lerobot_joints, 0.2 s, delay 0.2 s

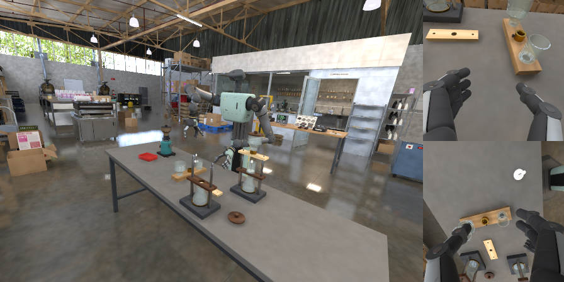R joints 108 17 -114 91 -72 16 -4, 563 -83 292, 3 -1 -100, -97 23 -3, 82, tips 0 -50 145, 23 48 147, 0 49 147, -23 101 131. L joints -27 20 -21 122 10 -42 102, 447 153 92, 75 -16 -65, -18 -98 4, 83, tips 0 51 145, 23 -50 146, 0 -50 147, -23 -50 147. Torso joints 825. Base. Camera 1544 980 640, -74 -63 -25, -66 75 7
{"right_j1.pos": 108.3, "right_j2.pos": 17.3, "right_j3.pos": -113.7, "right_j4.pos": 90.5, "right_j5.pos": -71.8, "right_j6.pos": 15.5, "right_j7.pos": -4.4, "right_grip.pos": 65, "right_thumb_x.pos": 0.0, "right_thumb_y.pos": -50.4, "right_thumb_z.pos": 145.0, "right_index_x.pos": 23.0, "right_index_y.pos": 48.5, "right_index_z.pos": 146.5, "right_middle_x.pos": 0.0, "right_middle_y.pos": 49.1, "right_middle_z.pos": 146.8, "right_ring_x.pos": -23.0, "right_ring_y.pos": 100.9, "right_ring_z.pos": 130.7, "left_j1.pos": -26.9, "left_j2.pos": 19.9, "left_j3.pos": -21.2, "left_j4.pos": 122.4, "left_j5.pos": 9.8, "left_j6.pos": -41.7, "left_j7.pos": 101.6, "left_grip.pos": 66, "left_thumb_x.pos": 0.0, "left_thumb_y.pos": 51.2, "left_thumb_z.pos": 144.9, "left_index_x.pos": 23.0, "left_index_y.pos": -49.7, "left_index_z.pos": 146.3, "left_middle_x.pos": 0.0, "left_middle_y.pos": -49.7, "left_middle_z.pos": 146.7, "left_ring_x.pos": -23.0, "left_ring_y.pos": -49.7, "left_ring_z.pos": 146.8, "t1.pos": 825.2, "forward.pos": 0.0, "left.pos": 0.0, "turn_left.pos": 0.0}

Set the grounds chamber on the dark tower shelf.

{"right_j1.pos": 108.3, "right_j2.pos": 17.3, "right_j3.pos": -113.7, "right_j4.pos": 90.5, "right_j5.pos": -71.8, "right_j6.pos": 15.6, "right_j7.pos": -4.4, "right_grip.pos": 65, "right_thumb_x.pos": 0.0, "right_thumb_y.pos": -51.3, "right_thumb_z.pos": 144.8, "right_index_x.pos": 23.0, "right_index_y.pos": 48.2, "right_index_z.pos": 146.4, "right_middle_x.pos": 0.0, "right_middle_y.pos": 49.6, "right_middle_z.pos": 146.8, "right_ring_x.pos": -23.0, "right_ring_y.pos": 103.2, "right_ring_z.pos": 128.5, "left_j1.pos": -16.6, "left_j2.pos": 23.7, "left_j3.pos": -21.3, "left_j4.pos": 119.9, "left_j5.pos": -12.6, "left_j6.pos": -40.1, "left_j7.pos": 110.9, "left_grip.pos": 67, "left_thumb_x.pos": 0.0, "left_thumb_y.pos": 50.9, "left_thumb_z.pos": 144.8, "left_index_x.pos": 23.0, "left_index_y.pos": -49.4, "left_index_z.pos": 146.2, "left_middle_x.pos": 0.0, "left_middle_y.pos": -49.2, "left_middle_z.pos": 146.7, "left_ring_x.pos": -23.0, "left_ring_y.pos": -49.6, "left_ring_z.pos": 146.7, "t1.pos": 825.2, "forward.pos": 0.0, "left.pos": 0.0, "turn_left.pos": 0.0}
